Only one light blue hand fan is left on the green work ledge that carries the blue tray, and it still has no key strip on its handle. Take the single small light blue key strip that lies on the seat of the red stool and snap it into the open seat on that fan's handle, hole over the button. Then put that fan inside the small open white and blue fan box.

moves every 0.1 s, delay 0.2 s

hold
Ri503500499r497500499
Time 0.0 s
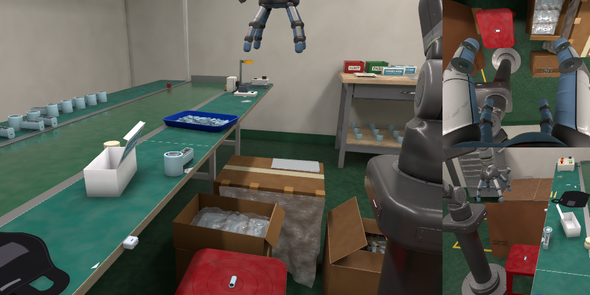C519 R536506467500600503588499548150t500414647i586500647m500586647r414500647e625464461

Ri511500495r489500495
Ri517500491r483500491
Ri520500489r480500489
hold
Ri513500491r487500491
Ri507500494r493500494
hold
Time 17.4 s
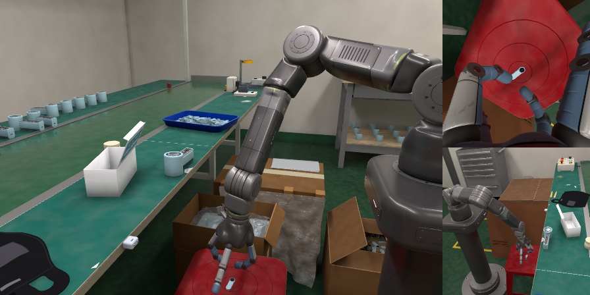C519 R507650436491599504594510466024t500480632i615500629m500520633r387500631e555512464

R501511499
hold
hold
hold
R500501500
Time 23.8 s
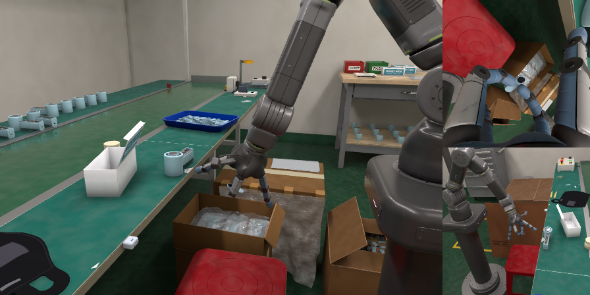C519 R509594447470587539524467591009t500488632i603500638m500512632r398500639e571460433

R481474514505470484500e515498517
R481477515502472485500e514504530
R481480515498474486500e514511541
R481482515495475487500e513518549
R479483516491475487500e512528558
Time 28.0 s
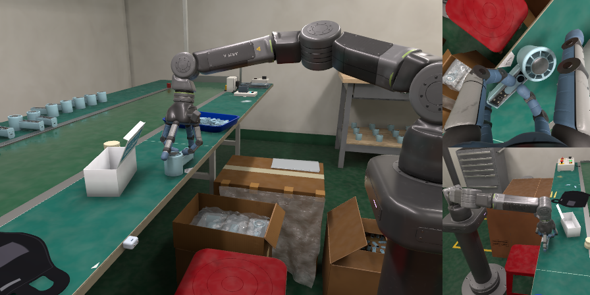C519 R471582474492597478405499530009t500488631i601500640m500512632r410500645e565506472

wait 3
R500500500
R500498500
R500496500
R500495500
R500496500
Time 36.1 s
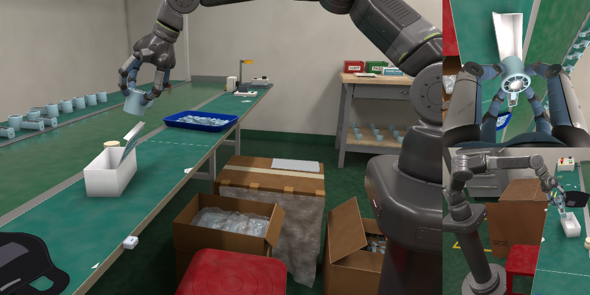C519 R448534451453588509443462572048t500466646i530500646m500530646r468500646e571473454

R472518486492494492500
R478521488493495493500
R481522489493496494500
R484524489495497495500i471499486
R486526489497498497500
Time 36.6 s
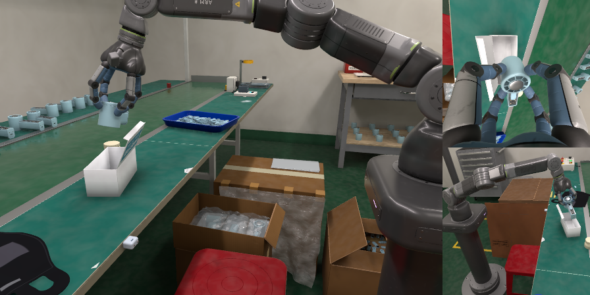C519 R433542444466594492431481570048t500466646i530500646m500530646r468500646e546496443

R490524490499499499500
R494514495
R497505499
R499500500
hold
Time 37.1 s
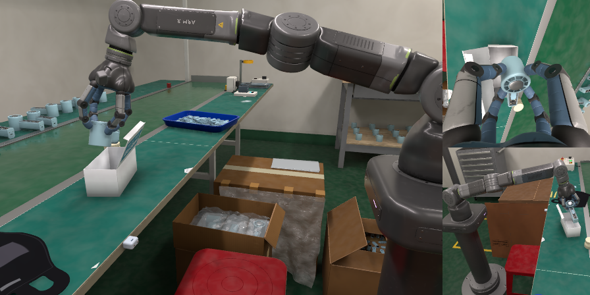C519 R429551440469594489429485569048t500466646i530500646m500530646r468500646e539504436

hold
R500509500
R499519500500500499500
R499528500499500498500
R499529499499500498500
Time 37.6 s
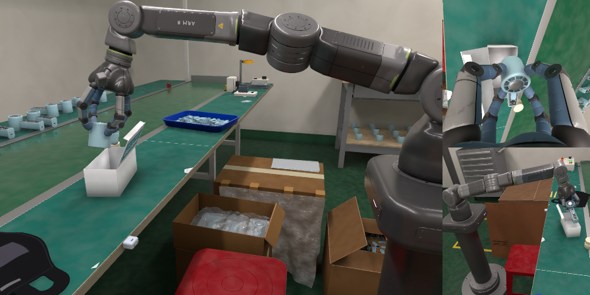C519 R429552440468594489429484569048t500466646i530500646m500530646r468500646e539504437

R500530500500500498500
R500529500500499498500
R500526500
R500520500500500499500
R500512500
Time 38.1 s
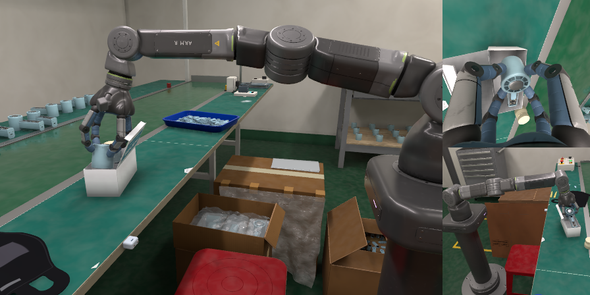C519 R429566440472595488428488569048t500466646i530500646m500530646r468500646e538510437

hold
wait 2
R500500500t500516494i477499490m499478491r524501490
Rt500506499i492500498m500492498r509500498
Rt500499500i501500500m500501500r499500500
Rt500499500i501500500m500501500r499500500
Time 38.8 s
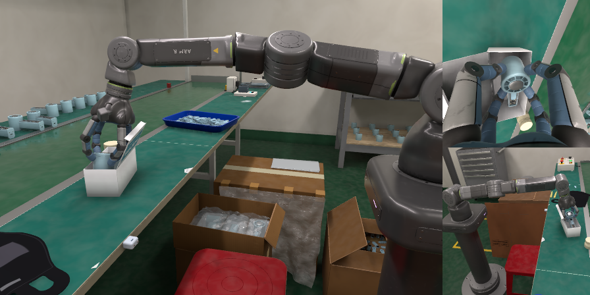C519 R429570440472595488428488569048t500466646i530500646m500530646r468500646e537513437

Rt500498499i502500499m500501499r499500499
Ri501500500m500501500r499500500
Rt500499500i501500500
Rm500501500r499500500
R500499500i504500500m500504500r498500500
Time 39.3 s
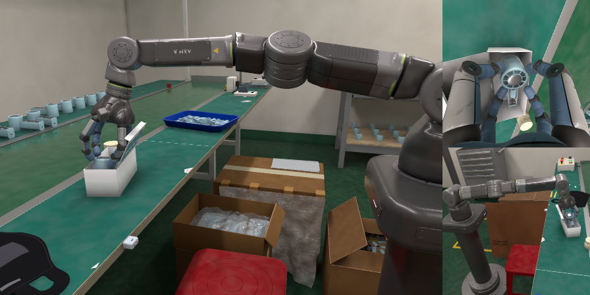C519 R429570440472595488428488569054t500463646i533500646m500533646r465499646e537513437

R500496500
R500491500r498501500
R498483500500500501500
R495477500500500503500
R488473499501501507500
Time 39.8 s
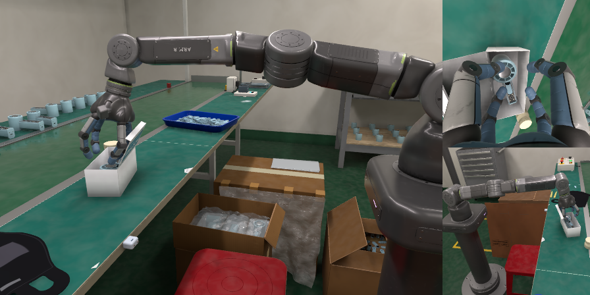C519 R429568440472595488429488569058t500463646i536500646m500537646r463500647e537512437

R484472498502502509500
R490469495504501506500
R501465494505501501500i501500500
R514463495507501498500m500501500
R522465497509501498500
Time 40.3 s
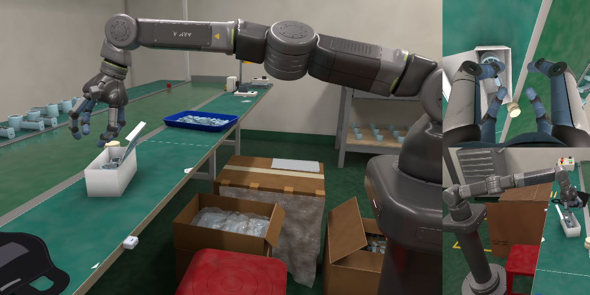C519 R425555439464593491431479569058t500463646i537500646m500537646r463500647e538508435

R525468499510501500500
R524471499509501502500e529456518
R517480500506501502500
R510490500
R503498500
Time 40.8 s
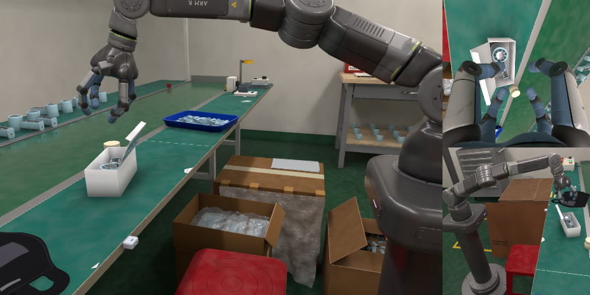C519 R434539438463593506432469567059t500463646i538500646m500538646r463500647e548488441

hold
hold
hold
hold
hold
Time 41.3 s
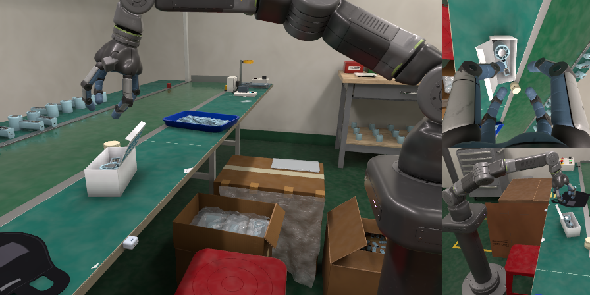C519 R435539438463593506432469567059t500463646i538500646m500538646r463500647e549487442

hold
hold
hold
hold
hold
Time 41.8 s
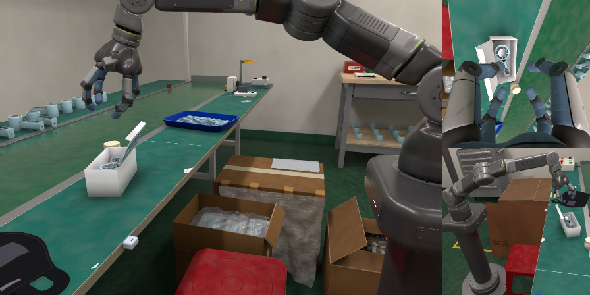C519 R435539438464593506432469567059t500463646i538500646m500538646r463500647e549487442

done
